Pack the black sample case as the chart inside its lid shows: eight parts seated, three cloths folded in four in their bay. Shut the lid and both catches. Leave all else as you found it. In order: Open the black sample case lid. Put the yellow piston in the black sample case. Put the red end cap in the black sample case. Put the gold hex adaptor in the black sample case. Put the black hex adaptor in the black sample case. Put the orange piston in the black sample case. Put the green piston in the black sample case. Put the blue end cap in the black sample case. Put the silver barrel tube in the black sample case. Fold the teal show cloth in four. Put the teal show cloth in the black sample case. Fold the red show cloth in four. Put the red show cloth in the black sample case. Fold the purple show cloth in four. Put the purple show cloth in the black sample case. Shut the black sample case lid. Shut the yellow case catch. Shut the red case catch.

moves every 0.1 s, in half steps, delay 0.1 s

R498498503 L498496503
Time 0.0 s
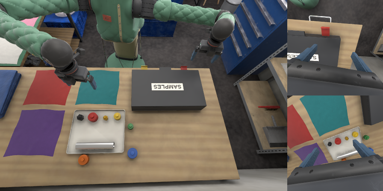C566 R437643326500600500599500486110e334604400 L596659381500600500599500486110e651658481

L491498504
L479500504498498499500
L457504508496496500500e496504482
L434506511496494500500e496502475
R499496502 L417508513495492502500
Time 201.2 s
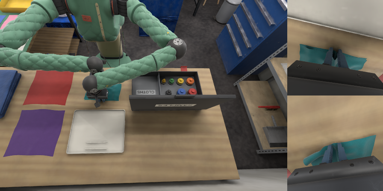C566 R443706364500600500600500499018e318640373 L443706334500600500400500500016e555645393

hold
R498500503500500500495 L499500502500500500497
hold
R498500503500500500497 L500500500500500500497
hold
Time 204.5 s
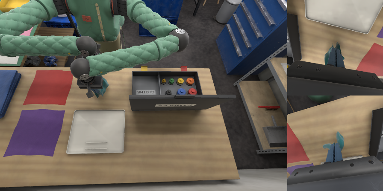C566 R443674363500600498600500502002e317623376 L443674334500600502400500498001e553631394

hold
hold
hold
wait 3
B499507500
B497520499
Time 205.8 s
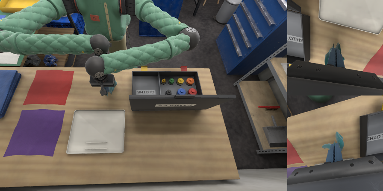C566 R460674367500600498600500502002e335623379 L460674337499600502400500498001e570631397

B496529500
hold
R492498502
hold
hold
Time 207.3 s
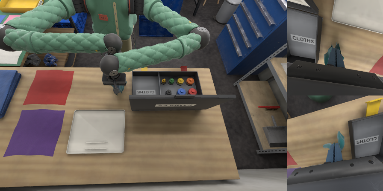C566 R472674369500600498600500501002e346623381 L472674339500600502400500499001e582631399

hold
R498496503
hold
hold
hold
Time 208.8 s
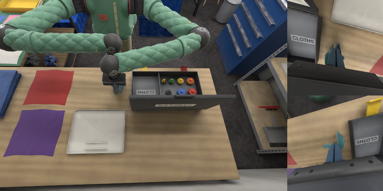C566 R471674369500600498600500501002e346623382 L472674339500600502400500499001e582631399

R524502507497498505500 L525500505497498505500
R533502507495500509500 L534502505495500509500
R542502507494500510500 L540504506494500510500
R543502508494500510500 L542504507494500510500
R543504508495500509500 L542504507494498510500e542524531
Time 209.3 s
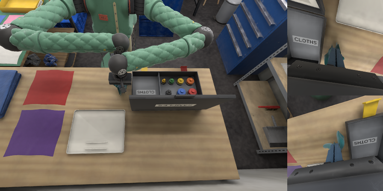C566 R478675369494600495600506502002e356620380 L479675340494600499400494498001e590634404

R542504507495500509500 L540502506494498510500e540520531
R540504506494498510500 L540502506494500510500e540520534
R540504506496498511500 L542506507495500509500
R540506506497500510500 L543508506497500510500
R543510506498500508500e565500495 L542510503497500510500
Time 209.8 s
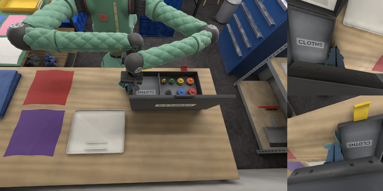C566 R490677371485598490599515502002e372617378 L490677342485599494401485498001e602638414

R541514505498500508500 L539514504498500508500
R539516504498500508500 L539514504498498508500
R537516503499500506500 L537516503501500507500
R539518504501500507500 L538516501501500507500
R537520503501500507500 L538518501501500507500e526518531
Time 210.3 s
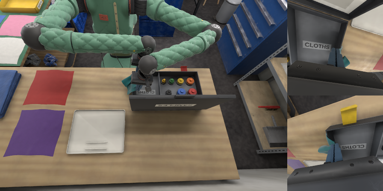C566 R501681372478597489597523502002e387616377 L501681342478597493403478498001e611644424

R537520503499500506500 L537520503499500506500
R535522503500500504500 L536522502499500506500
R535524503500500504500e556518499 L533524502
R533528502e553518500 L533528502500500504500
R531528502498500503500 L531528502
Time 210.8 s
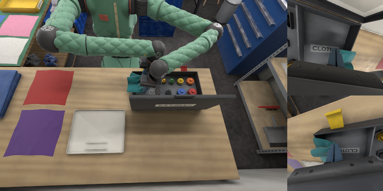C566 R511688372472595489596528502002e401620377 L512687342472596493404472498001e618648432

R530532503 L531532502501500503500
R530530503501500503500 L529530502499500502500
R526532503 L529532502499500502500
R526532503 L526532503
R521528503 L520528502
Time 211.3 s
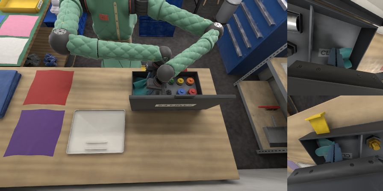C566 R519696372469595489595531502002e411624378 L520696342470595493405470498001e622652439

R515522502 L515522502
R508514502 L511514501
R505508503 L506506501
hold
L499498502
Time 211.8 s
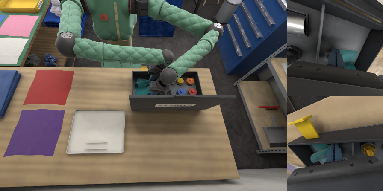C566 R524702372470595489595531502002e415628378 L524702343470595493405470498001e624654441

hold
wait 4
R501496503
hold
hold
hold
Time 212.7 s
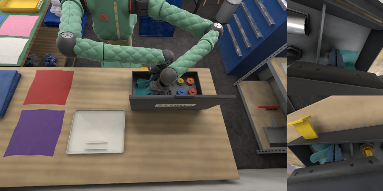C566 R524702372470595489595531502002e416628378 L525702343470595493405470498001e624654441

hold
R497498501500500500520 L498496499499500502520
hold
L499496502
R498496503
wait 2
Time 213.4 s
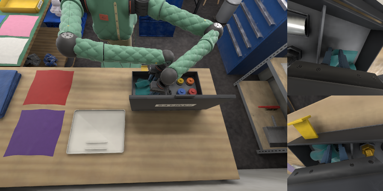C566 R524702372470595489595531502022e416628378 L525702342469595492405469498021e624655442

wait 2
R502496501499500497500 L502496501500500496500
R506490501499500490500 L506492501501498489500
R512478502500500484500 L511478501500500484500
R512464502500500479500 L512464502500500479500
R510452503501498482500e485492498 L510450503499500481500e487474481
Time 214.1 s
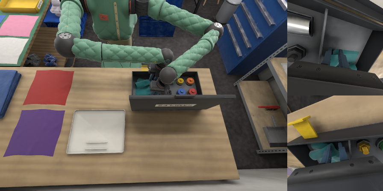C566 R526700372477597489597523502022e414628377 L527700342477597493403477498021e623653440

R503442502501500487500 L503442502501500487500e487472481
R494440503500500488500 L493438501500500488500
R482442504500500488500 L482440499500500488500
R473446503499500490500 L470444499500500488500
R469448503500500491500 L469450498500500491500
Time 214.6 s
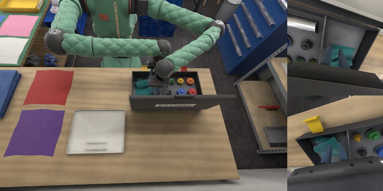C566 R525686372489599489599511502022e406623377 L526686342489599493401489498021e620646436

R472456505500500491500 L470456499500500491500
R477466503501500494500 L479466500
R485474503500500496500 L484474500500500496500
R491484504 L493482501
L495490502
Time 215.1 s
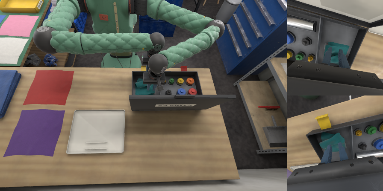C566 R519677373495599489600505502022e396620377 L520677342495600493400495498021e615641429

R496496503
hold
hold
R496498500500496500478 L499496502501496498478e497498496
R491498500500490500500 L502498501501488498500
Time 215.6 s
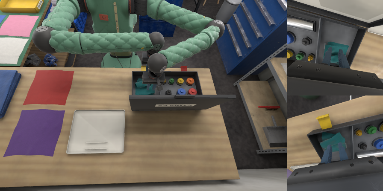C566 R519677373495599489600506502022e395620377 L520677341495600493400495498021e615641429

R486498497501480498500 L506498501503480499500
R481500494501472498500 L511500501503472499500
R477502492501466498500e478518494 L512500502503468499500
R477502492501464498500e480516495 L513502505503464499500
R478500490500464500500 L512500507504464500500
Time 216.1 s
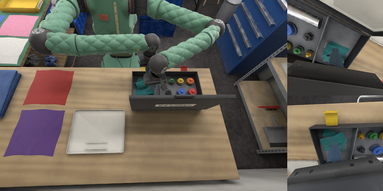C566 R515678371498599489597504525000e390622376 L522678341497600495403496475000e615640429

R479500488500464500500 L510500506504464500500
R480500487501464498500 L510500506504464500500
R480502487501464498500 L509502508504464500500e500502500
R480502487501464498500 L509502509504464500500e503498504
R483502486501466498500 L508500511504466500500
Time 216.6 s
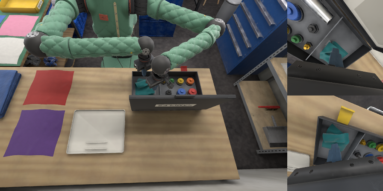C566 R510679367502599490584503555000e383626375 L526679343498600498416497445000e616640431

R482500483501466498500 L508500511503464502500
R484502484500464500500 L506500510503464502500
R486502485500464500500e490520497 L503502511503466502500
R485502482502464501500e490518497 L502500513503466502500
R486500481503464499500 L502500513503464502500
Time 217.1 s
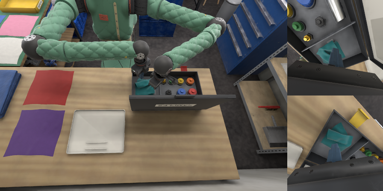C566 R506680362506600492562502578000e377630374 L528680345496600500438498422000e618640433

R487500481501464498500 L502500513503464502500
R490502481500464500500 L500502512503464502500
R492502482500466500500 L500500512503464504500
R494500483502466501500 L498500512501466503500
R492500482502468501500 L497500514501468503500
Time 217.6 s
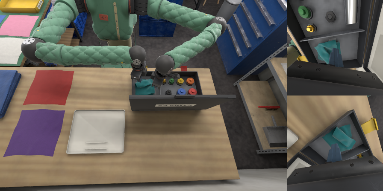C566 R504681357508600496534501594000e374634374 L528681348493600501466499406000e620641436

R493500484500472500500 L496500511502472501500e503498504
R495500488501476498500e505510498 L497500510503476502500
R497498494501484498500e505508498 L496498507501484503500
R497500496500490500500 L497500505501490503500
R498512499500492500500 L498512503500492500500
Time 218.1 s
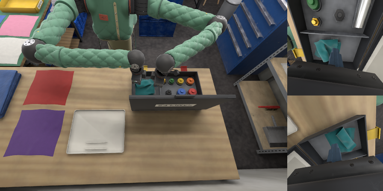C566 R503682353509600499513500599000e374636374 L528682350491600501487500401000e621640438

R498528499500492500500 L496530503501492498500
R497552501500488500500 L495558502499488497500
R499570502500484500500 L491576500499484497500
R500574500500486500500 L493578501499484497500
R500562500498488499500e506540497 L494566499498488499500
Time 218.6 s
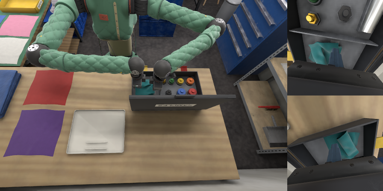C566 R503694353508600500502500600000e374643373 L527695350493600500498500400000e621644438

R499540502498492499500 L496544503500494500500
R498522503 L498524503500498500500
L498510503
R499500502
hold
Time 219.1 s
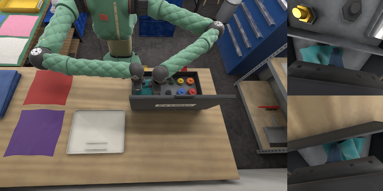C566 R503703353509600500498500600000e373648373 L526705350493600500502500400000e621648437

hold
R498496508
R498494512
R497492521
R498490531
R497490537
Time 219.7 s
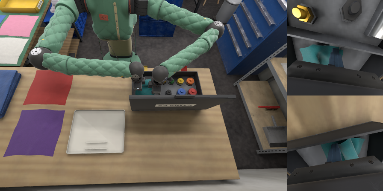C566 R503702355509600500498500600000e373648373 L526705350493600500502500400000e621648437

R497488537
R497488537
R499486538e507496499
R497486537e504492500
R497488537 Le495500493
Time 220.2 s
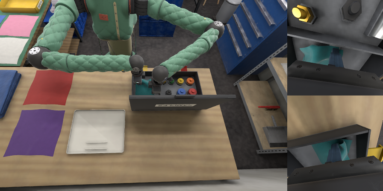C566 R503700364509600500498500600000e372647373 L526705350493600500502500400000e621648437

R497494537
R498496536
R498500531
R500500525
R498500520
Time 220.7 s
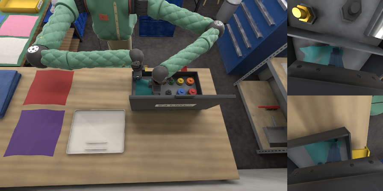C566 R503699373509600500498501600000e372645373 L526705350493600500502500400000e621648437

R498500512
hold
hold
hold
R498506499
R498516495
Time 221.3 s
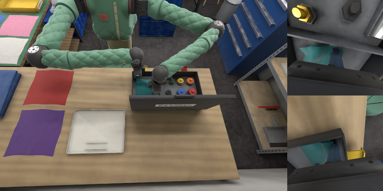C566 R503700375509600500498500600000e372646373 L526705350493600500502500400000e621648437

R498518495
R498512495 L499494502
R499492497 L499482502
R498470499 L499466502
R499438497499500502500 L498438503
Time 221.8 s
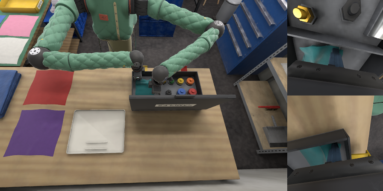C566 R503703374509600500498500600000e372648373 L527704350493600500502500400000e621648437

R496416491500500504500 L498416508
R483408481500500504500e503452504 L505404519499500497500e500472504
R469416473500500504500e487456507 L514414536e510472519
R462434470500500504500 L519430543500500496500
R465452473 L518450542
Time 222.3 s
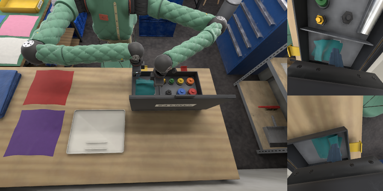C566 R500684370506600500498500600000e371636374 L528684353494600499502499400000e622641440

R473470478501500503500 L516468529502500497500
R481480485 L509478521
R491490495
hold
R498496503
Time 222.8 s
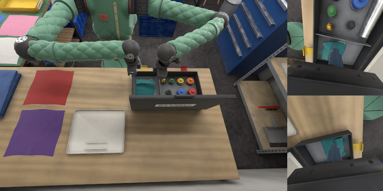C566 R494677364504600500498500600000e367633375 L532677360496600500502500400000e625639445

hold
R496496503499500502540 L496496503498500499540
R485498498500500500540 L488494505500500500540
R467498493500500500540 L473492508501500503540
R438498484500500500533 L448490510499500506531
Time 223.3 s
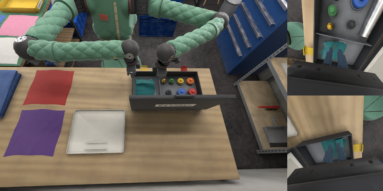C566 R492677364503600500498500600025e366633375 L530676361496600500502500400027e625639445

R414496477e429508513 L428486514498500508500e481494469
R399498475e416510519 L415484516500500509500e475490459
R393498479e412512522 L411484516500500512500e472494457
R393502481e413518524 L412488515499500513500e470500456
R392502483e414516527 L412490515501500514500e468504455
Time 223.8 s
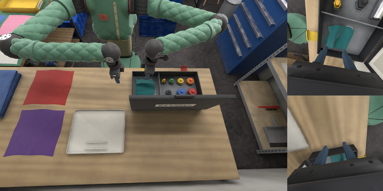C566 R469677358503600500498500600048e346634379 L511674364488599500502500400048e620637437

R394502484499500502500 L411494512500502516500e468504455
R393502486 L408496508500502516500e468504455
R393502486 L409496506499502518500
R391502485 L408496505501502519500
R391502485501500503500 L408498505501502519500
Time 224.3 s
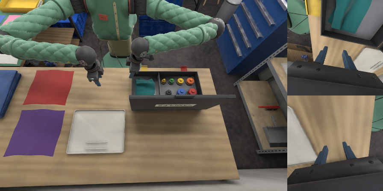C566 R441678353503600499498501600048e322637389 L488673366474597500501500400048e612636426

R391502485e429512545 L408498505501502519500e460510452
R393502486e430510548 L409496506499502518500
R395502487e434512548 L411496507499502518500
R391502485 L408498508499502518500
R391502485501500503500 L408498505501502519500
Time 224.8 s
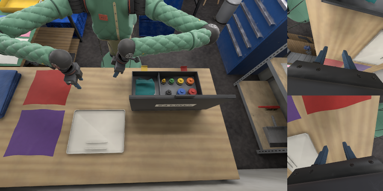C566 R413680349502600500498500600048e301640402 L464673367459591501499500400048e603638415

R394504484 L410498505501502519500
R396502485e449512549 L412496506499502518500e454522456
R394502484e451508550 L414496507499502518500e455522458
R398500486499500502500 L415496508499502518500e452524459
R415500489 L430498506500502516500e457520467
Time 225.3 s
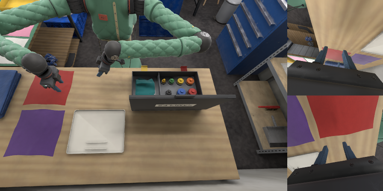C566 R385681344501600500498500600048e285643417 L440673368446584502497500400048e591642404

R434500491 L444498505500500512500e463518472
R456498493499502502500 L463496504500500509500e472516480
R474496497 L477496503499500506500
R488496500 L492496502500500504500
hold
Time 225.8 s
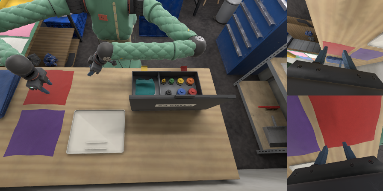C566 R372682342500600500498500600048e278644425 L429673368439579502496500400048e584644398

hold
hold
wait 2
R506496501 L503498502
L505498503
hold
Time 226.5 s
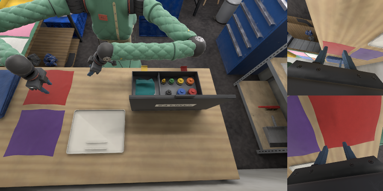C566 R372682342500600500498500600048e278644425 L429673368439579503496500400048e584645398

hold
hold
R493498505 L491502500500500496500
R481502510 L480508495499500490500
R461506517 L460516494498498483500
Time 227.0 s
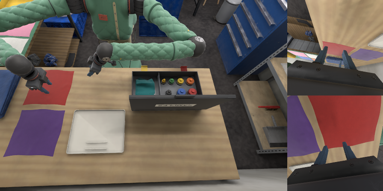C566 R371682343500600500498500600048e278644426 L428674368440580503496500400048e583645397

R446510522 L446522490499498477500
R434514527 L433528488500498472500e394462447
R434516527 L433530485499496469500
R432514526 L433528485499496469500
R434514527 L434528486499498469500
